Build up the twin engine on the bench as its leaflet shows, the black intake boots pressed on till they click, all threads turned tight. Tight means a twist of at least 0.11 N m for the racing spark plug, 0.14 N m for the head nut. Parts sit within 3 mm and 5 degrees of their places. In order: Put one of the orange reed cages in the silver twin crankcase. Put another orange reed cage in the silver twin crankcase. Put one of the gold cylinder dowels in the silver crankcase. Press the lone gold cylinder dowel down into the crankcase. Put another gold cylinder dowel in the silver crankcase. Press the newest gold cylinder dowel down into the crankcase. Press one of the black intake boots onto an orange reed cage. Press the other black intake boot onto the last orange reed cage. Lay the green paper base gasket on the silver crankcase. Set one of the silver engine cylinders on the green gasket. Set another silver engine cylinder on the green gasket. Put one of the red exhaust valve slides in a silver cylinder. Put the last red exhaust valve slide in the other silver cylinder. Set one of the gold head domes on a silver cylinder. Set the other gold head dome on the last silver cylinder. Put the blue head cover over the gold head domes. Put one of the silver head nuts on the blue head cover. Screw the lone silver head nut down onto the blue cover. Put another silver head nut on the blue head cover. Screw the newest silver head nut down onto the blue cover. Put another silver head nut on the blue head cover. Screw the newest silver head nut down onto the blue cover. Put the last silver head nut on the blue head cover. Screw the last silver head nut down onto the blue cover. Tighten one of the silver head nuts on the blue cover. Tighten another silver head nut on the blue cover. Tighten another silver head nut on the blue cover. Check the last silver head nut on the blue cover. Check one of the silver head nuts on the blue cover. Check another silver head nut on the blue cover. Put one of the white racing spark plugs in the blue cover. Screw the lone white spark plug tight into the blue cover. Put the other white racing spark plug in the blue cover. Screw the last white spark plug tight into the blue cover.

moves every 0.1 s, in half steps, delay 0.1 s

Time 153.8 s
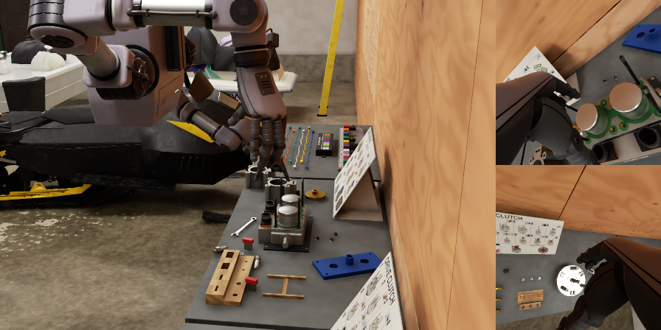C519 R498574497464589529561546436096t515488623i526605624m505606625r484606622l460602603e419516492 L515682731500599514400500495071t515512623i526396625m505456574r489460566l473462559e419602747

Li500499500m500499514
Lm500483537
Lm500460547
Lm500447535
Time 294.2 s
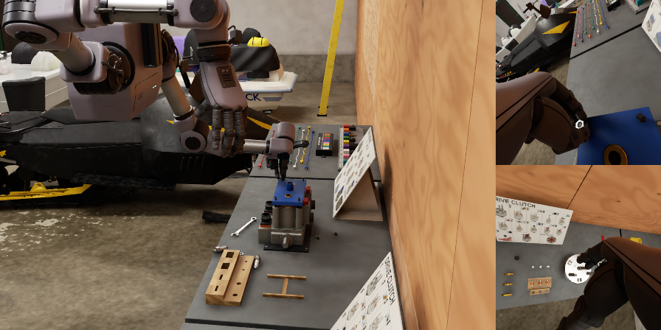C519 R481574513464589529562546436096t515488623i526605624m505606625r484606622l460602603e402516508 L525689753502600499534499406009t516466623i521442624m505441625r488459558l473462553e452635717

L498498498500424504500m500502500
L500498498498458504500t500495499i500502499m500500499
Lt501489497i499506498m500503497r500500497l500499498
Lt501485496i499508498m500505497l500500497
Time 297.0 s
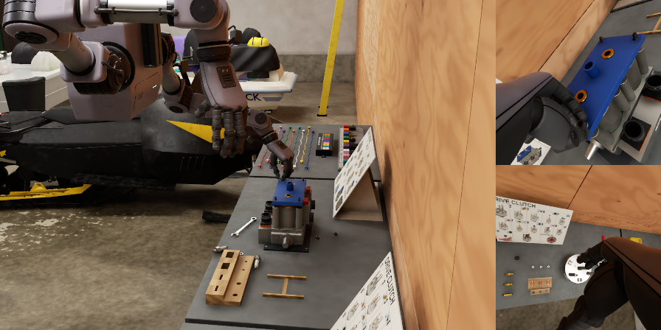C519 R481574513464589529562546436096t515488623i526605624m505606625r484606622l460602603e402516508 L525689753500600502427499568005t515464623i521442625m505446624r488457556l472460551e434613759

L502498502498612502500
L502498502498616502500t500492498m500502499
L502498502500614502500t500497499i500503499m500501499
L500498500500612502500t500501500i500501500m500500499
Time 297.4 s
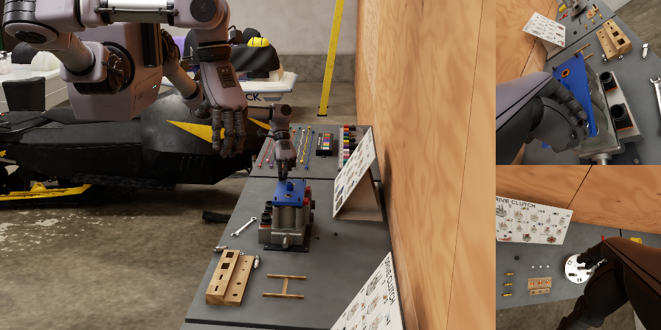C519 R481574513464589529562546436096t515488623i526605624m505606625r484606622l460602603e402516508 L525689754501600501498499600005t516463623i522441625m505445624r488457556l472460551e458616747

L500498498500580504500i500500499m500500499
Lt500502500i500500499m500499500
L498500500502470502500
L498502502502418502500t500502500i500499500m500497501
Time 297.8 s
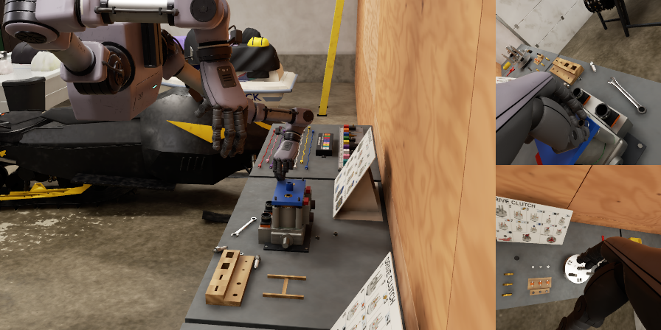C519 R481574513464589529562546436096t515488623i526605624m505606625r484606622l460602603e402516508 L525689753501600500552500585008t515465623i522439625m505445624r488457556l472460551e478611734

L496500502500394502500
L500498500498386500500t500501500
L498500498498384498500t500499500
L498500498498384498500
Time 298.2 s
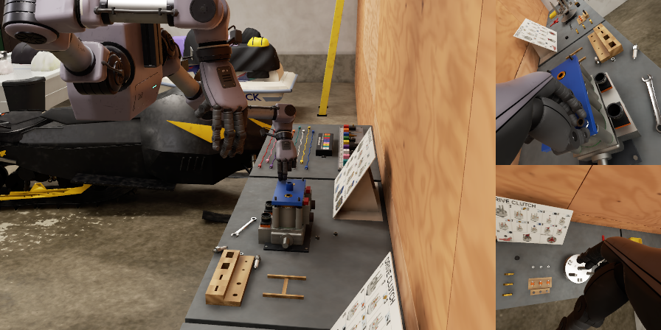C519 R481574514464589529562546436096t515488623i526605624m505606625r484606622l460602603e402516508 L525689754499600502487498599012t515467623i522438625m505441625r488457556l472460551e455616749

L500500496496394496500
L502500498498404496500
L500500498498408496500
L500500498498412496500
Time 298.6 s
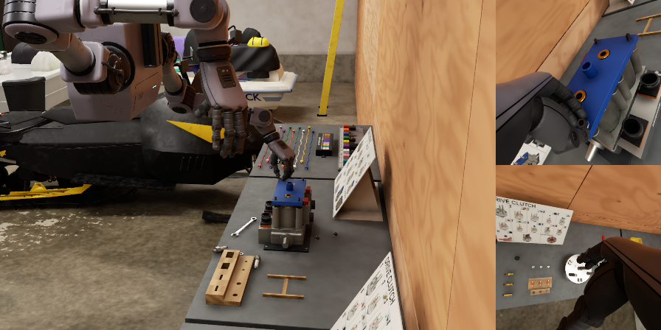C519 R481574514464589529562546436096t515488623i526605624m505606625r484606622l460602603e402516508 L525689754498600501421498561011t515466623i522438625m505442625r488457556l472460551e432613759

L502498496498414498500
L502498496500412498500
L502500498500404498500
L502502500500398498500
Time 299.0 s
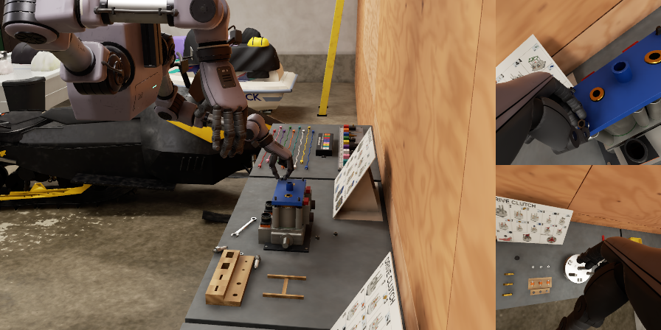C519 R481574514464589529562546436096t515488623i526605624m505606625r484606622l460602603e402516508 L524689753499600500400499503011t515466623i522438625m505442625r488457556l472460551e422619754

L504500500502392498500
L502500500502388500500
L502500500502382500500
L504500500502382500500
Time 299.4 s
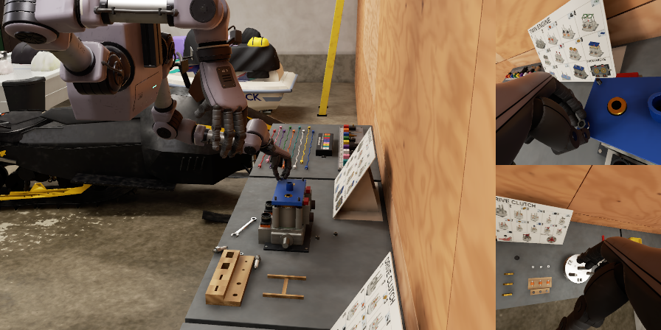C519 R481574514464589529562546436096t515488623i526605624m505606625r484606622l460602603e402516508 L524689753500600499426499433012t515467624i522438625m505442625r488457556l472460551e424632737

L504500500502384500500
L502498500500384502500t501498499
L502498500500382502500
L504498500502386502500t501501501i500503500m500502501r500503510l501502509
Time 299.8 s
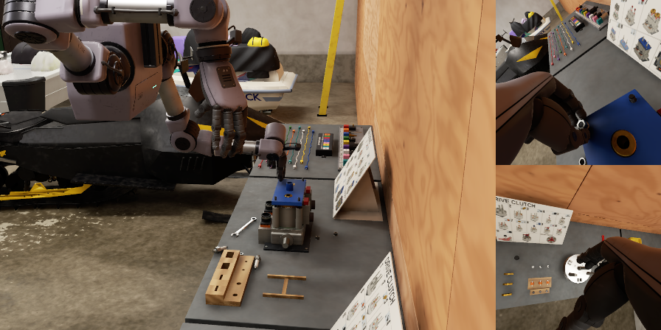C519 R481574513464589529562546436096t515488623i526605624m505606625r484606622l460602603e402516508 L524689753500600499502499400013t515468624i522438625m505442625r488457556l472460551e443637720

L502498500502384502500t500503501i500505500m500504500
L500498498500398502500m500505500
L500498498500436502500i500505500m500500499r500500503
L500500498500488502500i499505500m500499500
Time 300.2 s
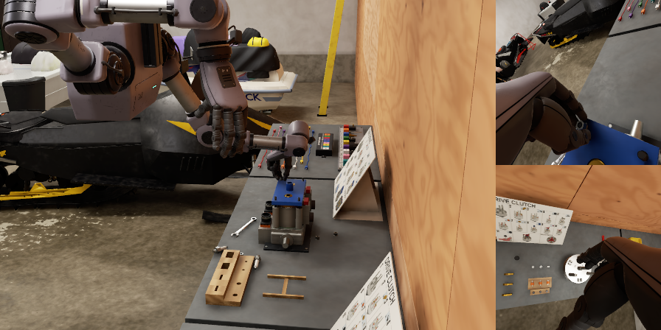C519 R481574514464589529562546436096t515488623i526605624m505606625r484606622l460602603e402516508 L525689753501600500572499431012t515469624i521442625m505443626r489460565l473462559e464630716

L500500498500550500500t500496499i500502499m500503499
L500502500500594500500t501490498i500504498m500506498r500499498l500500498
L498502498500612500500t501485496i500507497m500509497r500500497
L502500498500612500500l500500497
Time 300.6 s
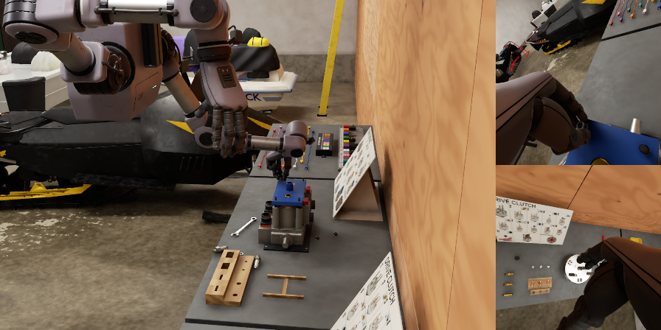C519 R481574514464589529562546436096t515488623i526605624m505606625r484606622l460602603e402516508 L525689754500600500552500414008t515467624i521443625m505445625r489460566l473462559e458633716

L500500500500614500500t500488496i499508497m500507497r500500497
L500500500500614500500r500500497l500500498
L500500502500614498500l500500498
L500500502498616498500r500500497l500500498
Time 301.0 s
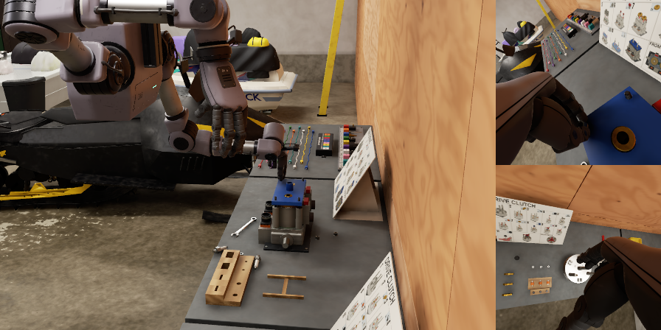C519 R481574513464589529562546436096t515488623i526605624m505606625r484606622l460602603e402516508 L525689753499600500472500404005t516465624i521444625m505446625r489460562l473462556e436637724

L500498500498614500500
L500498502500610500500r500499497l500499498
L498500502498610498500
L500500502498602498500
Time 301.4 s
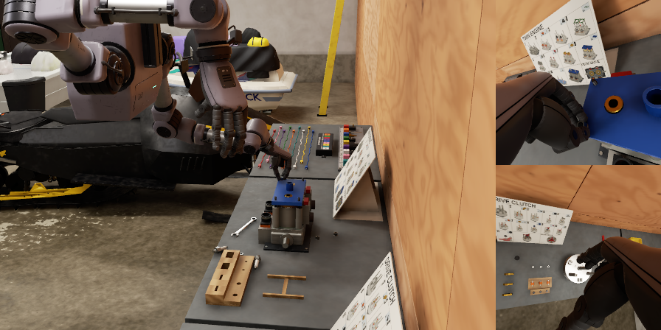C519 R481574513464589529562546436096t515488623i526605624m505606625r484606622l460602603e402516508 L525689753499600501406500467005t516465624i521444625m505446625r488459558l473462554e421625747

L500500502498592500500r500499499l500499498
L500500504498588502500
L500500504498584502500
L500500504498586500500t499488496r500499499l500499499
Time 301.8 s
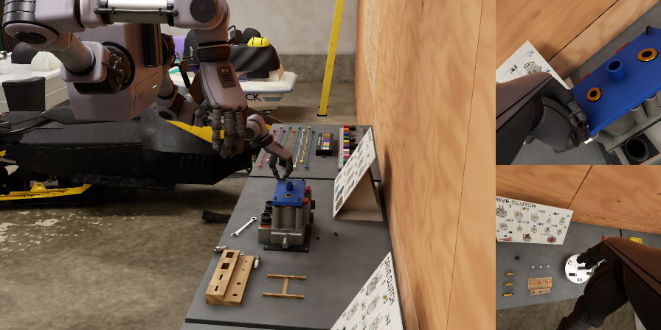C519 R481574514464589529562546436096t515488623i526605624m505606625r484606622l460602603e402516508 L525689753500600501403499526005t516465623i521444625m505447625r488458557l472461552e424616757

L500498504498588502500
L500498504498594502500
L502498504498606502500
L502498504498614502500
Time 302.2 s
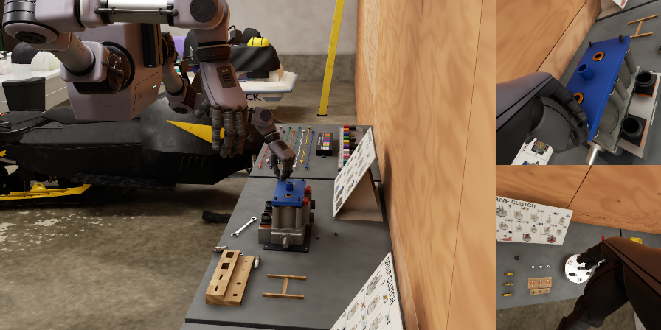C519 R481574513464589529562546436096t515488623i526605624m505606625r484606622l460602603e402516508 L525689753500600501439499579004t516465623i521444625m505447625r488457556l472460551e438613758

L502500504500614502500t499491497i500506498m500505498
L502500504500614502500t499496499i500503499m500502499
L502500502500612502500t500501500i500501500m500499500
L500500498500582504500t500502500i500502499
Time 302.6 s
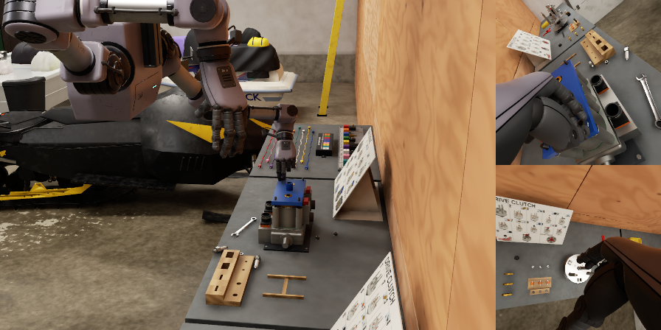C519 R481574513464589529562546436096t515488623i526605624m505606625r484606622l460602603e402516508 L525689754502600500518499598004t516463623i522440626m505447625r488457556l472460551e465615743

L496500496500544504500t500502500i500502499m500499500
L496500498502516504500t500502500m500498500
Lt500503500i500500499m500496500
Lt500503500i500499500m500496500
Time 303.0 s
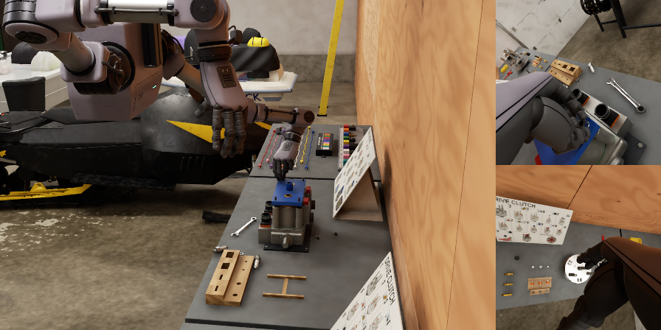C519 R481574513464589529562546436096t515488623i526605624m505606625r484606622l460602603e402516508 L525689753501600500555500584008t516466623i522440625m505446625r488457556l472460551e479611733

Lt500502500i500498500m500497500
L500500500500496500500t500499500i500499500
L500502502500462500500i500499500r500500501l500500501
L500502502500418500500i500499500m500496500r500501505l500501504
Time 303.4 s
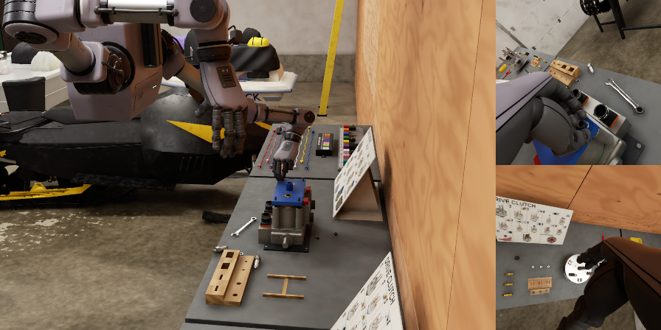C519 R481574514464589529562546436096t515488623i526605624m505606625r484606622l460602603e402516508 L525689753500600500554500584013t516469623i522439625m505442625r488457556l472460551e479611733

L496500504500392500500t499500500r500502506
L496500498498386498500l500501504
L500500496498384498500l500501502
L500500498498386498500
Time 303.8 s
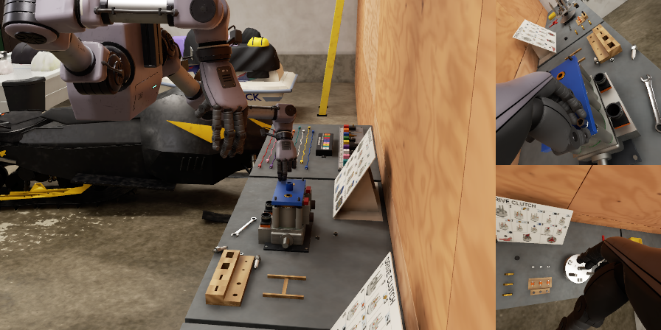C519 R481574514464589529562546436096t515488623i526605624m505606625r484606622l460602603e402516508 L525689754499600502487498599014t515467623i522438625m505438625r489459561l473461555e455616749

L500500498498394496500
L498500496498402496500
L500500496498412496500t500500501r500500501l500501501
L500500498498412498500
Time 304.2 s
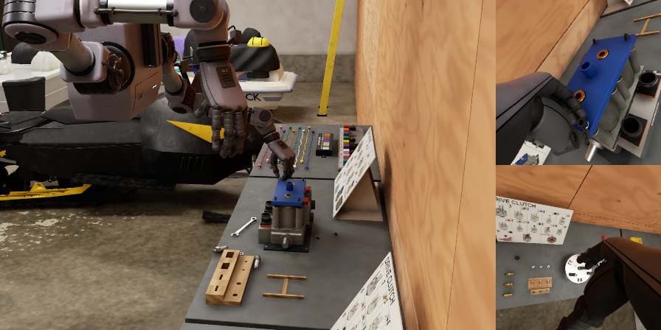C519 R481574514464589529562546436096t515488623i526605624m505606625r484606622l460602603e402516508 L525689754498600501422498563015t515468623i522438625m505438625r489459562l473461556e433613759

L500500498500416498500r500500502
L502500498500412496500t500501500r500501502l500500502
L502500498502406498500m500500501r500501502
L502500498502398500500r500500502l500500502
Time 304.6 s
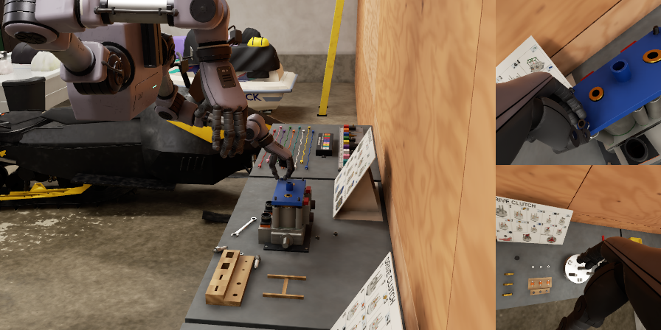C519 R481574514464589529562546436096t515488623i526605624m505606625r484606622l460602603e402516508 L525689754499600500400499505015t515468624i522438625m505438625r489460564l473462557e422619754

L502500498502392498500
L500502500502386498500r500500501
L500502500502384500500
L502500500502386502500
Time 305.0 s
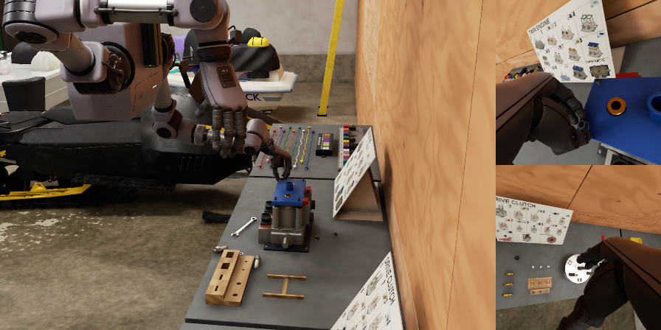C519 R481574514464589529562546436096t515488623i526605624m505606625r484606622l460602603e402516508 L524689753500600499426500433016t515469624i522438625m505438626r489460566l473462559e424632737

L502500500500384502500
L502500498500382502500
L500500498502384502500
L500500498502384502500t500498500i500502500m500502499
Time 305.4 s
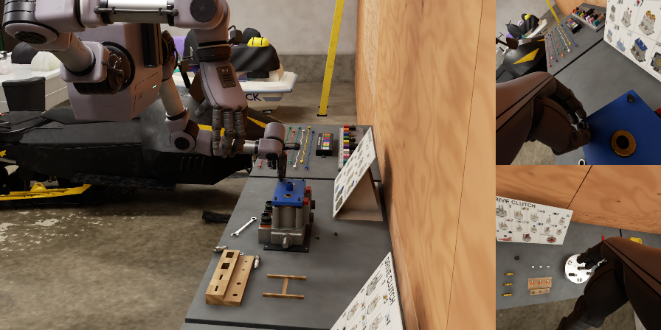C519 R481574514464589529562546436096t515488623i526605624m505606625r484606622l460602603e402516508 L525689754501600499510499400017t515469624i522438625m505436626r489460566l473462559e448636718

L500500498500384502500t500496500i500504500
L500498496498394502500t501500500i500505500
L500498498500432504500t501500500i500501500
L498500498500484504500t501495499i500502499m500504499r500500499
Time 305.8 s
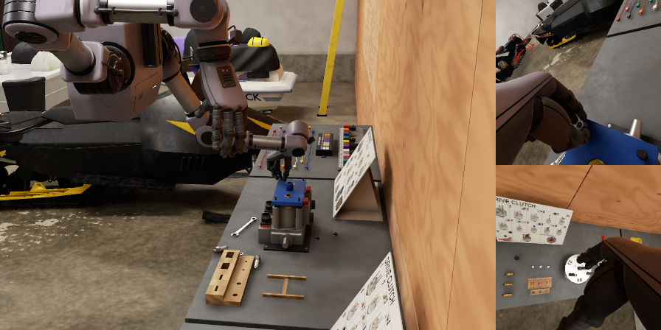C519 R481574513464589529562546436096t515488623i526605624m505606625r484606622l460602603e402516508 L525689753501600500572499431012t515467624i522441625m505438625r489460566l473462559e464630716

L498502498500546502500t501490497i500503498m500505498r500500497l500500498
L498502500500592500500t499500500i500502500m500501500r500500501l500500501
L498502500500610500500i500499501r500500501l500500501
L498500500500614500500t499497499i500501500m500501500r500500501l500500501
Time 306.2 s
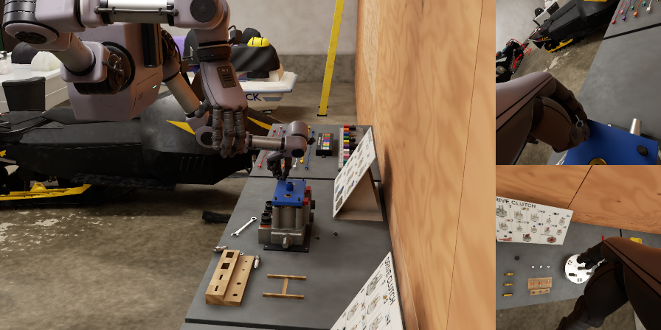C519 R481574513464589529562546436096t515488623i526605624m505606625r484606622l460602603e402516508 L525689753500600500554500416007t516464623i521443624m505441624r489460564l473462558e459633716

L498500500500614500500t500490497i500503498m500504498r500500497l500500497
L498500500500616500500t501486496i500505498m500506498
L498498502500616498500r500500497
L498498502500614498500r500500497l500500498
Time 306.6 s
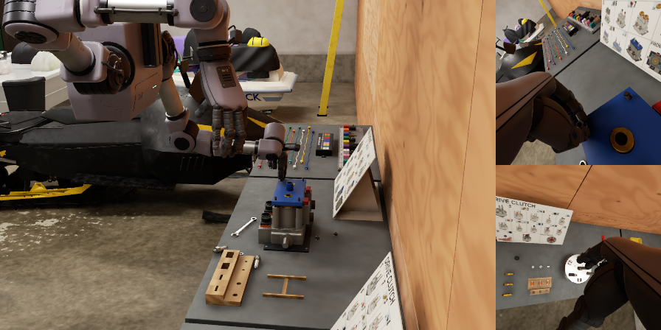C519 R481574513464589529562546436096t515488623i526605624m505606625r484606622l460602603e402516508 L525689753499600499474499404006t516464623i521443624m505443624r489460563l473462557e437637724

L498498504500614498500l500500498
L498498504500614498500t499489496r500500497l500500498
L500498504500612498500r500499497l500500498
L500498504500606498500
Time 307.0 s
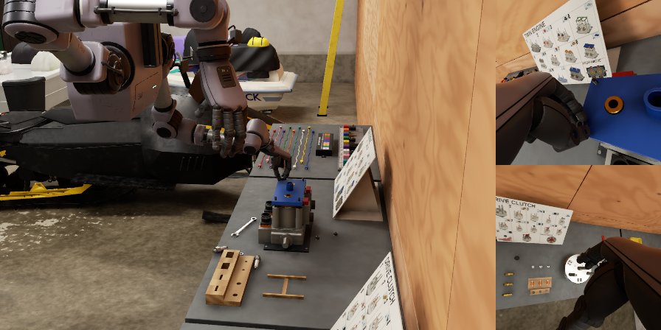C519 R481574513464589529562546436096t515488623i526605624m505606625r484606622l460602603e402516508 L525689753499600500411499454005t517464624i521443624m505443624r489460560l473462555e422629742

L500498504500596500500i500504498r500499498l500499498
L500498504500588500500
L502500504498586500500t498490497m500504498r500499498l500499498
L502498504498586500500
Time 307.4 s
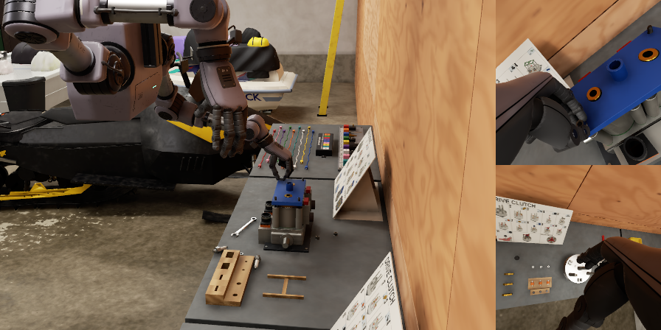C519 R481574513464589529562546436096t515488623i526605624m505606625r484606622l460602603e402516508 L524689753499600501403499524005t517463623i521443624m505443624r488459557l473462553e424616757

L502498504500588500500
L502498504500596500500r500499499l500499499
L504498504498606500500
L504498504498614500500
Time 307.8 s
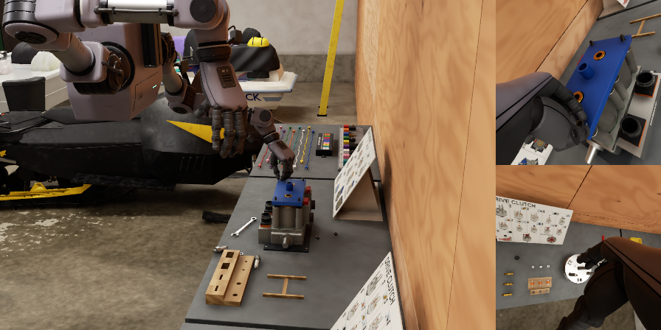C519 R481574513464589529562546436096t515488623i526605624m505606625r484606622l460602603e402516508 L524689753499600501437498578005t517463623i521442624m505443624r488458556l473461551e437613758

L504498502500616500500t497492497i500505499l500499500
L504500500500616500500t499497499i500503499m500502499
L504500500500614502500t500501500i500501500m500501500l500501500
L502498496500586502500i500500499m500499500l500501500
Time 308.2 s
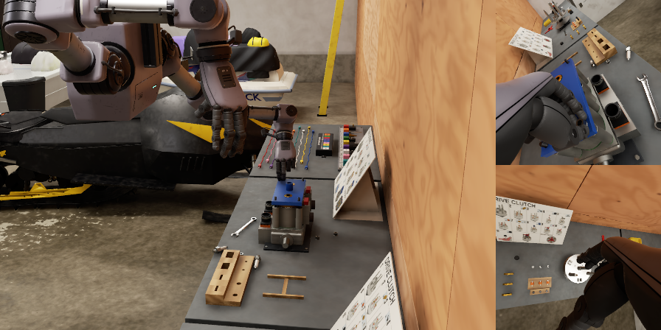C519 R481574514464589529562546436096t515488623i526605624m505606625r484606622l460602603e402516508 L525689754501600500515499599006t516462623i522441625m505442624r488457555l472460551e464615744

L500498496500548502500t500501500
L500502500502488502500t500501500i500500499m500498500
L502502500502432502500i500499500
L498502502500402500500
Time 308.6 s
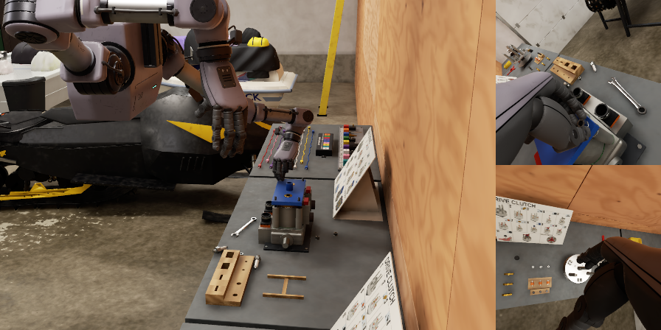C519 R481574513464589529562546436096t515488623i526605624m505606625r484606622l460602603e402516508 L525689754501600500546500589010t517465624i522439624m505441625r488457555l472461551e476612735

L498500500498392498500
L500500498498390498500
L500500498498392498500
L500500498498394498500
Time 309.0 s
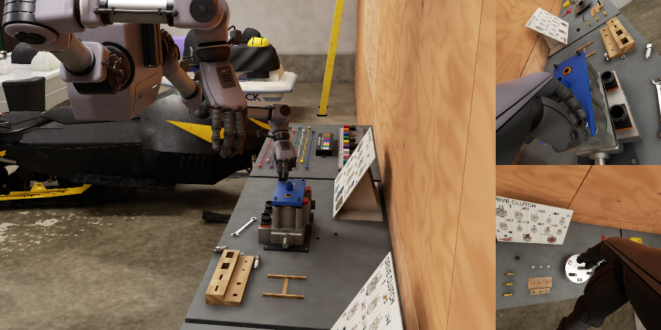C519 R481574514464589529562546436096t515488623i526605624m505606625r484606622l460602603e402516508 L525689754499600501474498597011t517466624i522439624m505440624r488457555l472461551e451616752

L498500496498400498500t501498499i500501500
L500500498500406498500i500501500
L500500500500408496500
L502500498500412496500
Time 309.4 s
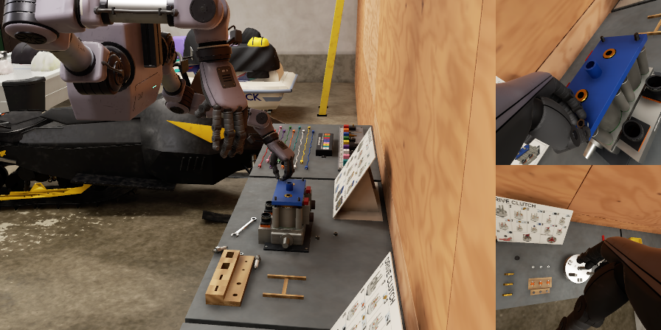C519 R481574514464589529562546436096t515488623i526605624m505606625r484606622l460602603e402516508 L524689754498600501416498554010t517465623i522439624m505440625r488457555l472461551e431613759

L502500498500410496500
L502500498502408498500t500499500
L502500498502400498500
L504500500502396498500
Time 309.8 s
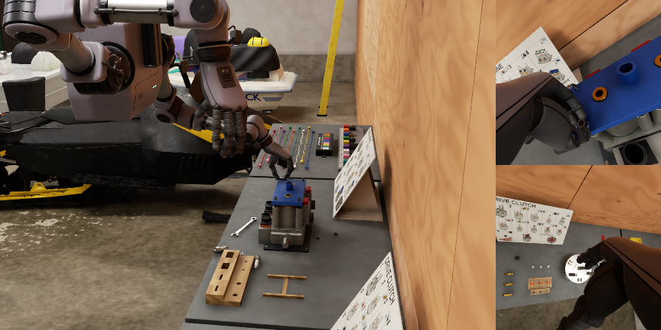C519 R481574514464589529562546436096t515488623i526605624m505606625r484606622l460602603e402516508 L524689753499600499400499491011t517466623i522440624m505440625r488457555l472461551e421621751

L502500502502392500500
L502500502502392500500
L502500500502390500500t499503501i500500501m500502501r500503511l501502509
L504500498502388502500i500501501m500504501
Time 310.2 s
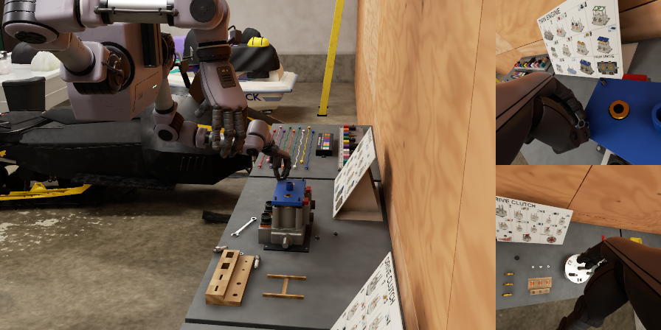C519 R481574514464589529562546436096t515488623i526605624m505606625r484606622l460602603e402516508 L524689754500600499434499425011t516466624i522440624m505440625r488457555l472461551e426633734

L504500498502408502500i500502501
L502500498502446502500i500504500m500505500
L498500500502478502500i500505500m500501500
Li499505500
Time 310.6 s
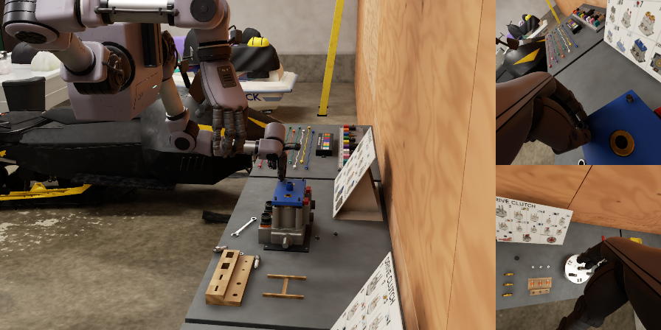C519 R481574514464589529562546436096t515488623i526605624m505606625r484606622l460602603e402516508 L525689753501600499491500400011t515469624i521441625m505443626r489460566l473463560e440637721

Lt500497499i500501499m500502499
Lt500491498i500503498m500506498r500500498l500499498
Lt501486496i500506497m500508496r500500497l500500497
L500502500500524500500t501491497i500505498m500505497
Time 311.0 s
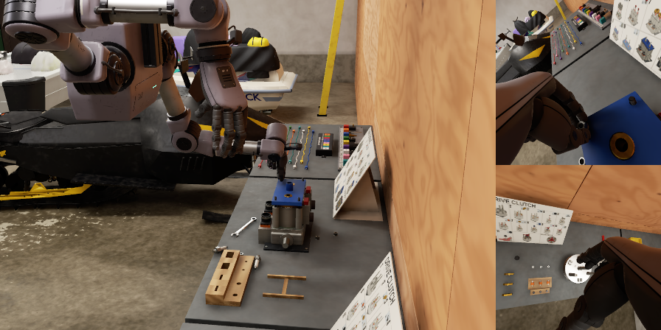C519 R481574514464589529562546436096t515488623i526605624m505606625r484606622l460602603e402516508 L525689753500600500494500400008t515467624i521443625m505445626r489460566l473463559e441637721

L500500500500566500500t501492498m500505498r500500497l500500498
L500500500500598500500r500500497l500500498
L500500502500608500500t500491497i500506498m500505498l500500498
L500500500500608500500t500489497m500506497r500500497l500500498
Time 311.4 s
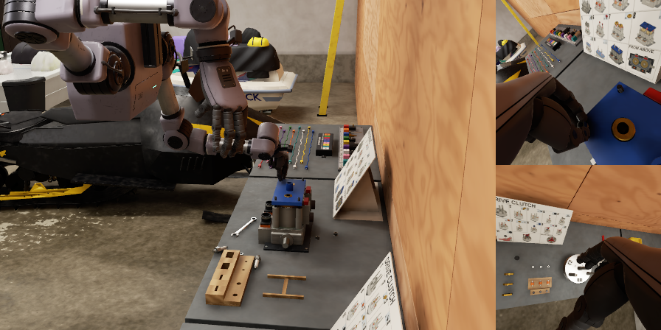C519 R481574513464589529562546436096t515488623i526605624m505606625r484606622l460602603e402516508 L525689753500600500454500411006t516466624i521443625m505446625r489460562l473462556e431636728

L500500500500608500500t500487496i499507498l500500498
L498500502498610498500r500499497l500499498
L498500502498600498500l500499498
L500500502498594500500r500499498l500499498
